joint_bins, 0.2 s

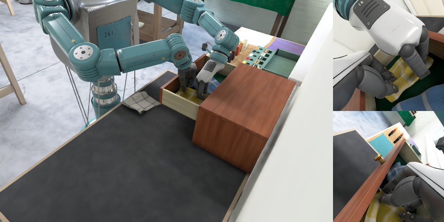R joints 84 18 -72 77 89 -70 -40, 542 -4 142, 10 -6 -99, -3 100 -6, 3, tips 14 34 126, 20 50 126, 5 54 126. L joints 92 6 -82 41 114 -64 -63, 618 -10 142, 5 -6 -100, -3 100 -7, 2, tips 15 -32 125, 23 -50 125, 4 -50 125. Torso joints 276. Base. Camera 926 -669 687, -43 61 -67, 78 62 6

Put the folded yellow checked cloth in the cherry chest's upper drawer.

120 131 133 128 133 135 120 0 128 128 128 128 128 128 128 128 128 130 121 123 119 123 123 130 0 128 128 128 128 128 128 128 128 128 128 128 128 128
